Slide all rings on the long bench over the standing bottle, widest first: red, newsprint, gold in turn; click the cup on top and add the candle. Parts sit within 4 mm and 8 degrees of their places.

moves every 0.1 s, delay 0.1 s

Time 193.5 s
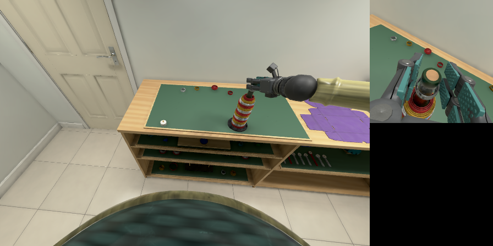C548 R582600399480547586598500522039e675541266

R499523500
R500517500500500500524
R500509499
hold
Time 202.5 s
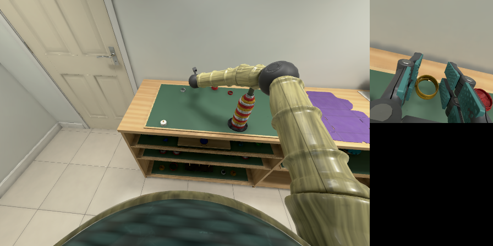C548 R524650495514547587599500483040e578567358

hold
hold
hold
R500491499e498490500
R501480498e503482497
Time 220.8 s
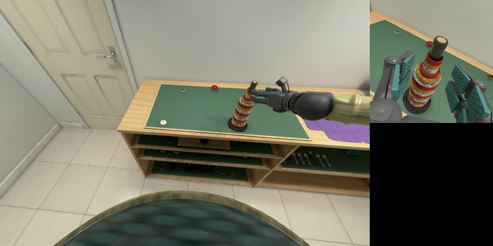C548 R585602381482546587598500520063e675532252

R472513519499507499500
R471512522500507500500
R469512524500507500500
R465515529500508500500
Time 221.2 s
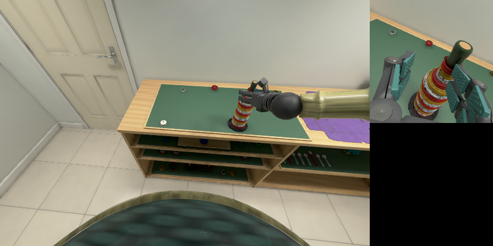C548 R572608390493547588600500509063e663524279

R458518535500509500500
R456521538500509501500
R458518535500510500500e443496567
R459516532500510500500e441499561
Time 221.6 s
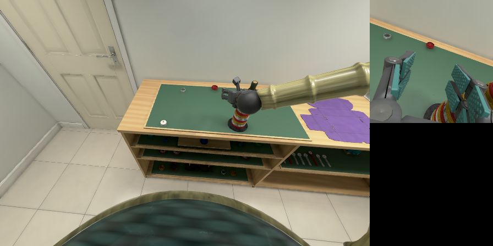C548 R557615403503547588600500496063e647521303

R458516533500509500500e441505556
R458517535500509500500e442509551
R459518534500510500500e442512546
R460517533500510500500e443515541
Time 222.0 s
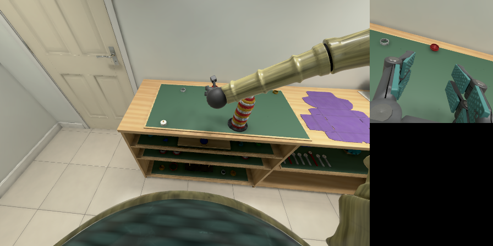C548 R539623418516547587598500482063e622523328

R460516534501509500500e444518537
R460517534501509500500
R460517534500510500500
R460517534500510500500
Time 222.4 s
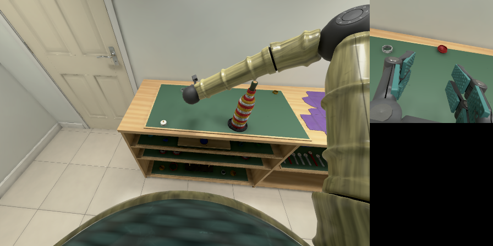C548 R521631432529547583594500467063e597531345

R460516534500509500500
R461517534500509500500
R461517534500509500500
R460517535501509500500
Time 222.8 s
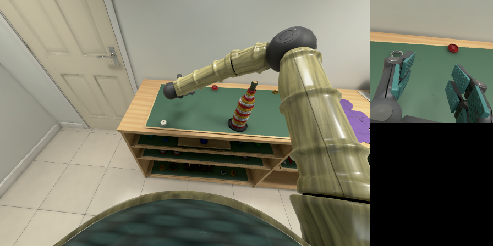C548 R504638447541547578589500454063e572543355

R461516535501509500500
R464517537500509500500
R472517540500509500500
R487517545501507500500
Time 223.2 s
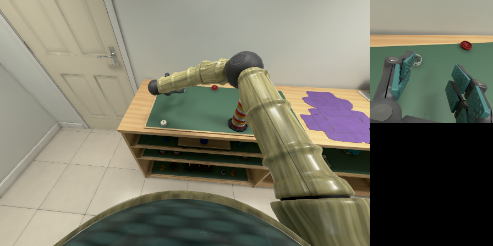C548 R487647463552548571581500441063e547561359

R503515546501504500500
R518511541
R524507534
R522504525
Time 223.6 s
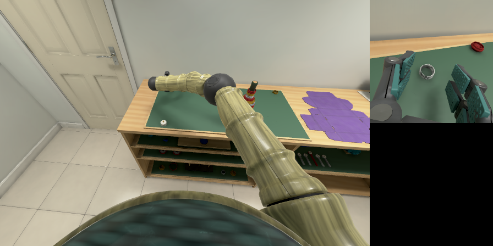C548 R488653480556548567577500436063e530579358

R514502516501499499500
R508499508
hold
hold
